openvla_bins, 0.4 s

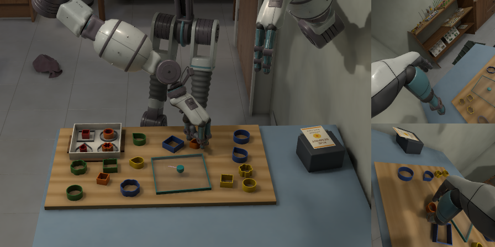R 35 55 2075, -1 81 58, 67 43 -60, 25, tips 21 26 153, 22 89 155, 8 55 93. L 212 -187 1636, -1 81 58, 27 -56 79, 119, tips 21 13 152, 30 -130 154, 6 -130 154. Base. Camera 2077, 1 -81 -58

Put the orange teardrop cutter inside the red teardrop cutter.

128 128 128 128 128 128 26 128 133 128 129 122 128 128 128 128 128 128 128 128 128 128 255 128 128 128 128 128 128 128 128 128 128 128 128
